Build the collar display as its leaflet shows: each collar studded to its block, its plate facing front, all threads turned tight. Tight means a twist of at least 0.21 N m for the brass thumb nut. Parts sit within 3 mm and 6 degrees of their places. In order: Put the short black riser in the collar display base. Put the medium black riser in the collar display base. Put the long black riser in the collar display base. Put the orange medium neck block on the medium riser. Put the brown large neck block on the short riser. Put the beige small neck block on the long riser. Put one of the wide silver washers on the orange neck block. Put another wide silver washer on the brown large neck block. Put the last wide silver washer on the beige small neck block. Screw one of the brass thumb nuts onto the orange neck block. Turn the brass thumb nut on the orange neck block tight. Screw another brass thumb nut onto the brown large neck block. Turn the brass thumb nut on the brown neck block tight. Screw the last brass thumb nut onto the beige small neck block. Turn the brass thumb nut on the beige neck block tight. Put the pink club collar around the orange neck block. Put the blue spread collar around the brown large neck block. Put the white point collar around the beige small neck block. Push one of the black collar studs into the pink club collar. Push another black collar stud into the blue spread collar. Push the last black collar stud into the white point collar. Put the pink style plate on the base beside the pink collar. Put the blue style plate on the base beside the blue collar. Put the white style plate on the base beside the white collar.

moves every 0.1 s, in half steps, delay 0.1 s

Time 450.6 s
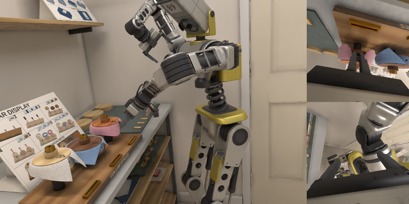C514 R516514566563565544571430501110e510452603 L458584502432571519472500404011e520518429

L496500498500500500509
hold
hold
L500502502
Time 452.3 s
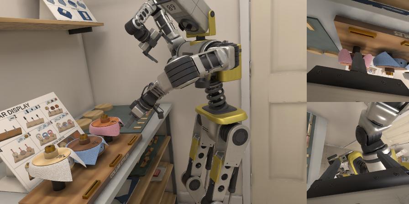C514 R516514566563564544571430501110e510452603 L464586501432571519472500404000e522520426

L482500505
L480500505
L480500505
hold
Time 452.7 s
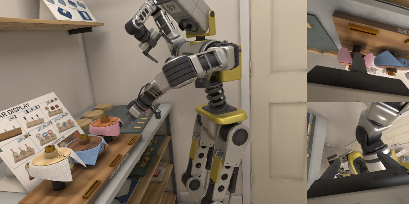C514 R516514566563564544571430501110e510452603 L460586502432571519472500404000e521520428

L496500502
hold
hold
L518496495e509492489
L533490490500498500500e515488485
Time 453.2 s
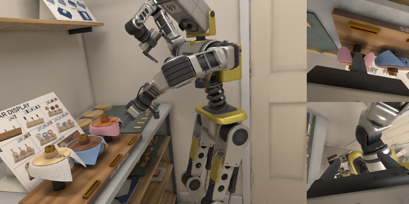C514 R516514566563564544571430501110e510452603 L459586502432571519472500404000e520520429

L528488498502488492500
L511488513501478484530
L501488522499472480500
L501490522499470478500
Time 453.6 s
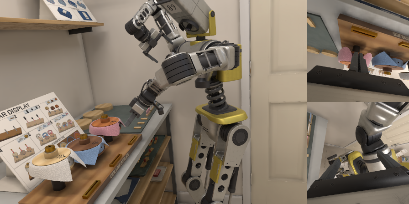C514 R516514566563564544571430501110e510452603 L464583502435575514481502402019e519517429

L501490520501470478500
L501492522501470478500
L501494524501472478500
L501494524503472480500
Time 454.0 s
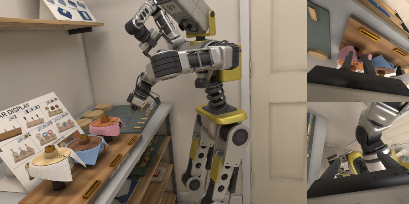C514 R516514566563564544571430501110e510452603 L464581507447585500504503400030e511515439

L501496522505470480500e476496539
L503498524505470480500e478494539
L504498526505472480500
L504500526507472480500
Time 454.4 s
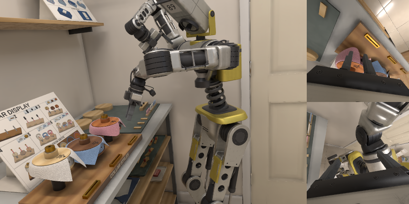C514 R516514566563564544571430501110e510452603 L465580512462592492527503404030e505514449

L502502526509470479500
L502504526511470481500
L502504526511472481500
L502506528511472481500
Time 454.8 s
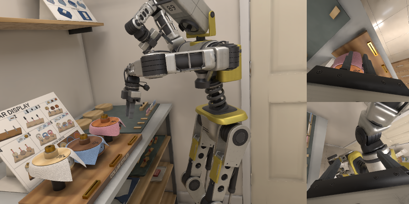C514 R516514566563564544571430501110e510452603 L466580518479597491548503412030e502517456

L502506528511470481500
L502504528511472483500
L501504522509476485500
L501504518507482490500
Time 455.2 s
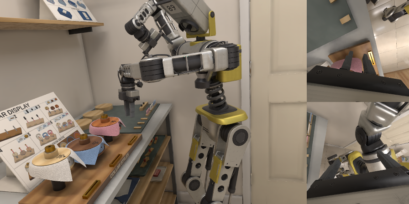C514 R516514566563564544571430501110e510452603 L466581524494600497566501425030e500521461

L501502510504490494500
hold
hold
B500500499
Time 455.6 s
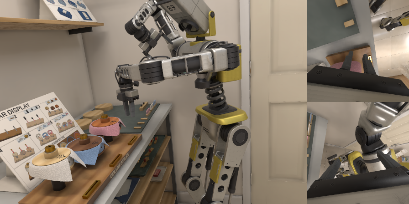C514 R516514566563564544571430501110e510452603 L466582526500600499573499431030e500522463

B500500493
B500500481
B500500468
L500500502 B500500456
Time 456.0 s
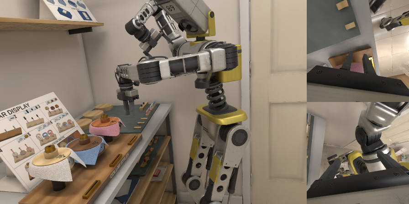C514 R517514568564564542571430499110e512452605 L466582530500600499570500429030e498522465

R500500502 L500500502 B500500446
L500500502 B500500437
B500500431
B500500427
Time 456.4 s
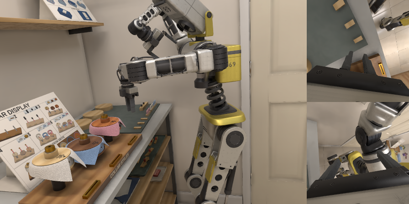C514 R523514577570564530570430486110e523452613 L466582548500600499556500417030e487522477

B500500426
B500500428
B500500432
L500500500 B500500438
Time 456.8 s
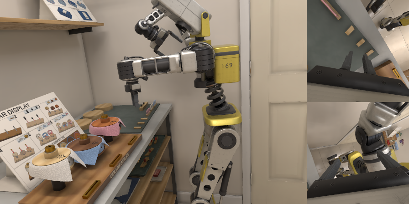C514 R533514586575564513565430471110e541452621 L471582571500600499537499407030e475522497

B500500447
B500500458
L500500498502500500500 B500500470
B500500482
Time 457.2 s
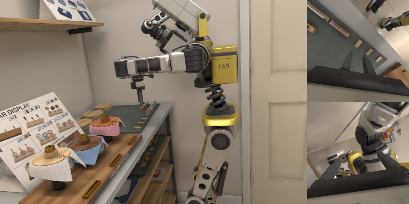C514 R540514591576564502560430462110e555452625 L477582585500600499522499402030e469522513

hold
L498500498
hold
L500500500
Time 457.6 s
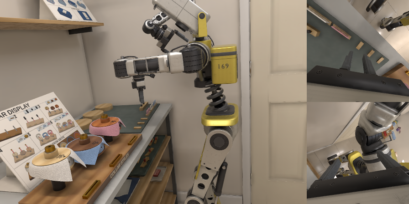C514 R541514591576564500559430460110e557452625 L477582587500600500520500402030e468522515

hold
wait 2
L499502512504492496500
L499502524510484491500
L498502534511480487500
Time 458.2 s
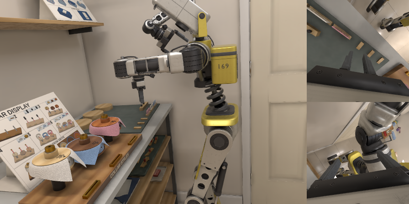C514 R541514591576564500559430460110e557452625 L477582588501600501523501403030e468523515

L498504542513476485500
L497504546515472483500
L497504544517472483500
L497502544517472485500
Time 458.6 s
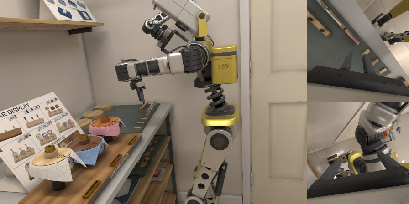C514 R541514591576564500559430460110e557452625 L477583596511599512540507409030e470527518

L497502544515472485500
L497502546515474485500
L495504546515474485500
L495502544517472485500
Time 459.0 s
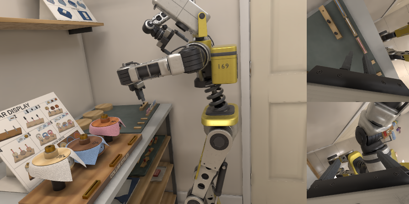C514 R541514591576564500559430460110e557452625 L476583606519595526559511420030e471531520

L495502544517472485500
L495502544515472483500e508514508
L495502546515472483500
L495500546515474485500
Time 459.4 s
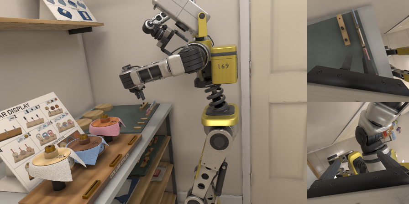C514 R541514591576564500559430460110e557452625 L475584616523588542576510436030e473535522

L493500545515474485500
L493500545517472485500
L493502545517472485500
L493504545515472485500
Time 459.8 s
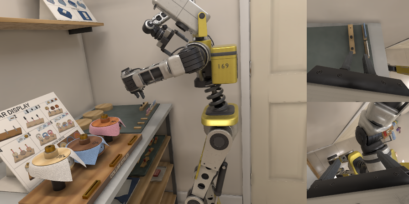C514 R541514591576564500559430460110e557452625 L474584626523580556589506454030e476540525

L492510543513474485500
L494524526510482491500
L499532512506492496500
L500524502
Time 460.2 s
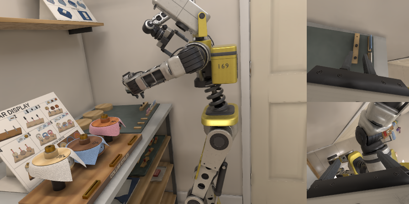C514 R541514591576564500559430460110e557452625 L472587635519572567596501472030e480544528

hold
hold
L500500500
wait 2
L498512500
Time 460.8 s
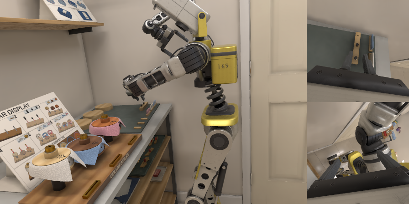C514 R541514591576564500559430460110e557452625 L472590635519571568596500473030e481546528

L498526500
L498536502
L498538502
L498536500
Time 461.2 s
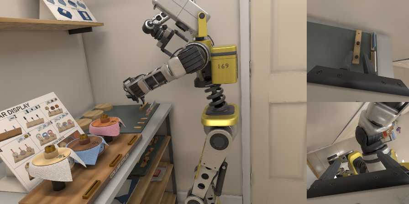C514 R541514591576564500559430460110e557452625 L472595635519571568596500472030e482548529

L498526500
L500514500
hold
hold
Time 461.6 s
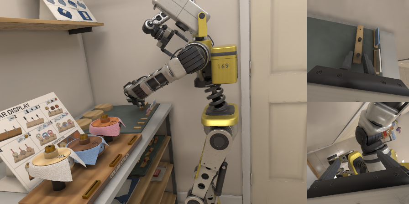C514 R541514591576564500559430460110e557452625 L472600635520571568596500472030e485550531

L500500500500500500470
hold
hold
hold
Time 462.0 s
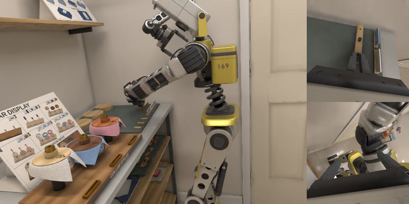C514 R541514591576564500559430460110e557452625 L472601635520571568596500472011e485550531

L500496500
L500478500e488486493
L500456494500500502500e473476486
L496440472494506506500
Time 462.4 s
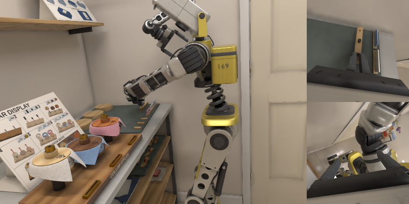C514 R541514591576564500559430460110e557452625 L472597635519571568596500472011e483549530

L493436446490512509500
L489450418485518513500
L488468399481522517500
L488476391481524519500
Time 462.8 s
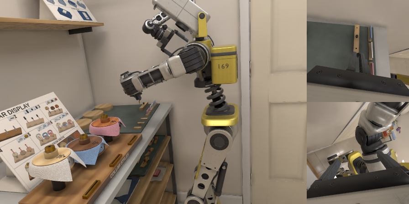C514 R541514591576564500559430460110e557452625 L470585622519578560593506463011e474542520

L486478389479526519500e468462428
L486478389479526519500e474460429
L486476391479526519500e480460431
L486476389479526519500
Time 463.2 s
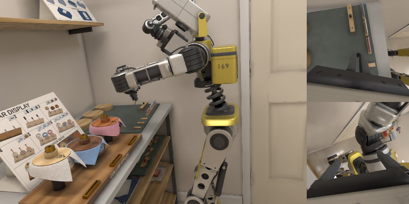C514 R541514591576564500559430460110e557452625 L467580598516588545583513445011e467535503

L484476389477524519500
L484476389477524519500
L484474389479526519500
L482474389479526517500e504460430
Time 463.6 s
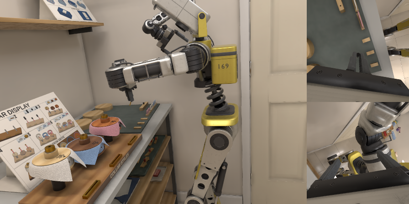C514 R541514591576564500559430460110e557452625 L463574574508595529569515429011e464527488

L482474389479524517500
L482474389479524519500
L482474389479524519500
L482472391479524519500
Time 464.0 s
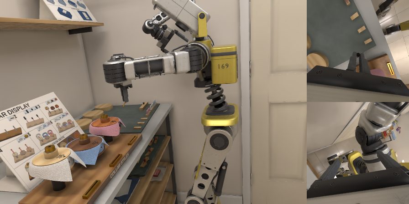C514 R541514591576564500559430460110e557452625 L459569549498599514553513416011e466520472

L482472391479524519500
L482472391477524519500
L480474391479526521500
L480482391481526521500e551486419
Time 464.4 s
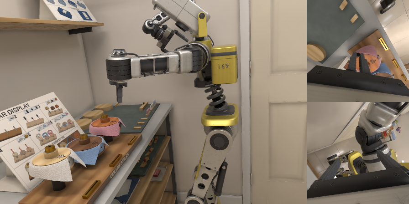C514 R541514591576564500559430460110e557452625 L455563526484599501535506407011e472515456

L480492391483524523500
L480504393489524525500
L480518395493526524500
L482526399495526524500
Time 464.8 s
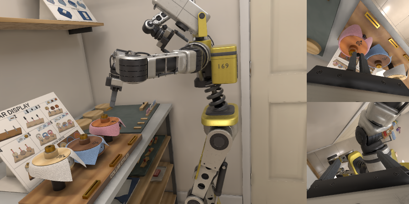C514 R541514591576564500559430460110e557452625 L450562502465594497516502401011e486515437

L484528401496524526500
L490528402498524526500
L501528406500526526500
L515528409502526526500e654502465
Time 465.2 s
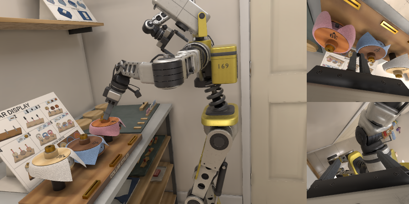C514 R541514591576564500559430460110e557452625 L447568480448585503496501400011e512519420

L525528410502526526500e657498483
L533528416503524524500e648490499
L534530424503522522500
L521536453503514516500
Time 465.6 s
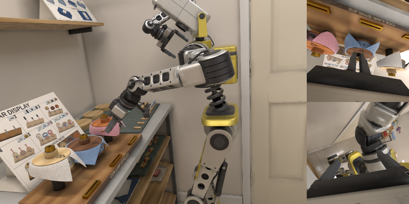C514 R541514591576565500559430460110e557452625 L452575461435574516477501403011e545518416

L507538482
L500526496
L500508500500500500500
hold
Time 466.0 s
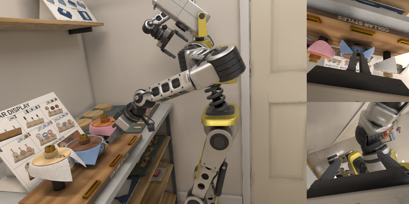C514 R541514591577564500559430460110e557452625 L454581456432571519473500404011e553516417

hold
hold
L498518500
L498534498
L496534500
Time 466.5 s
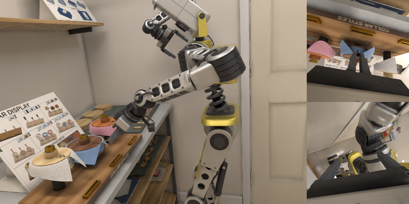C514 R541514591576564500559430460110e557452625 L454582457432571519473500404011e552517417

L492526500
L486514503
L482504505
L482502505
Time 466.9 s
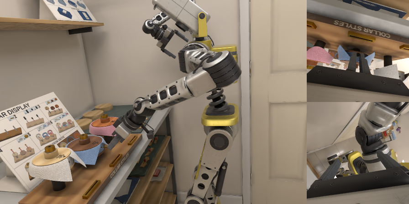C514 R541514591576564500559430460110e557452625 L452588457432570520473500404011e549520416

L484500505
hold
hold
hold
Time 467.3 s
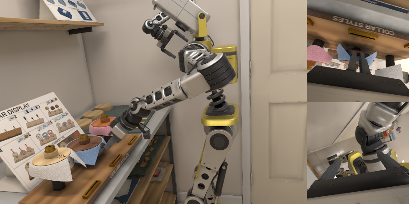C514 R541514591576564500559430460110e557452625 L449588458432571520472500404011e545521416

L492498500
L488498503
L486500503
L488500503
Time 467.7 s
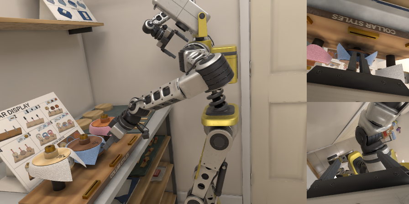C514 R541514591576564500559430460110e557452625 L448588458432571520473500404011e544521416

hold
L498500500500500500510
L500500498500500500509
hold
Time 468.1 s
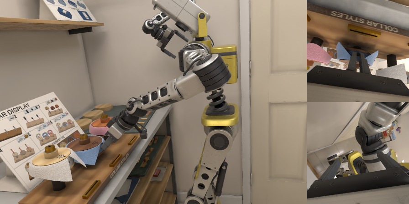C514 R541514591576564500559430460110e557452625 L447588459432571520472500404013e542521416

hold
L502500500
L512504497
L522508495e524506503
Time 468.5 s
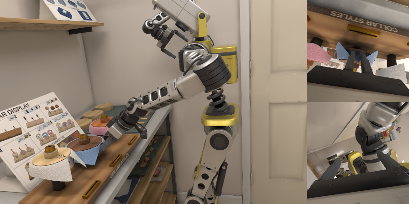C514 R541514591576564500559430460110e557452625 L447588458432571520473500404020e542521416

L526508494
L524508495
L514506497
hold
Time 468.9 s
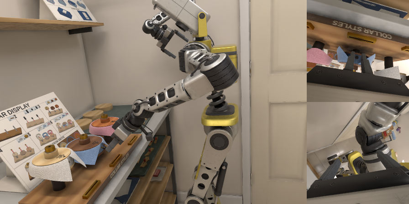C514 R541514591576564500559430460110e557452625 L452590457432571519473500404020e547522416

hold
L500500500500500500481
hold
hold
hold
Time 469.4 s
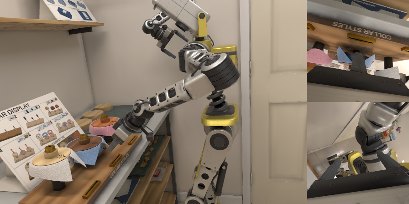C514 R541514591576564500559430460110e557452625 L452590457432571520473500404000e548522416

hold
L492500502
L482500505
L478500505
L480500505
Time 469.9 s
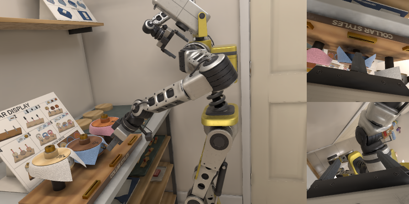C514 R541514591576564500559430460110e557452625 L450590458432571520472500404000e546522416

L488500503
hold
hold
hold
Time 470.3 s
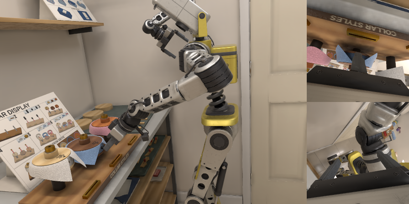C514 R541514591576564500559430460110e557452625 L448590458432571520473500404000e543522416

L516494495
L530486494500500498500
L521466513500494494500
L500448536499488488530
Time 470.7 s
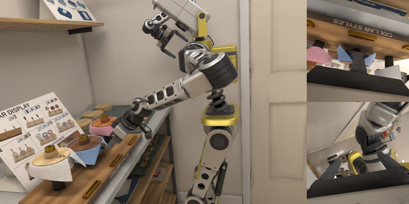C514 R541514591576564500559430460110e557452625 L452588458433572519473500404000e547521416

L484446561499482482500
L474454576499476478500
L473456580499474478500
L473454582499474476500
